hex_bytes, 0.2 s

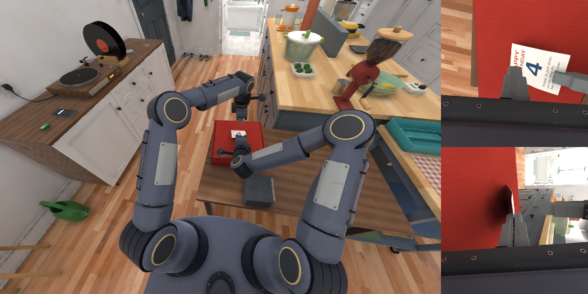R 91 551 479, 5 34 94, 2 -94 34, 0. L 103 514 556, 9 99 13, -5 13 -99, 0. Base. Camera 687, 0 80 61, 100 0 0

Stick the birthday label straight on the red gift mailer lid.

8087927FB800800800F9E7E980B86C7E08027FEFA6800800800
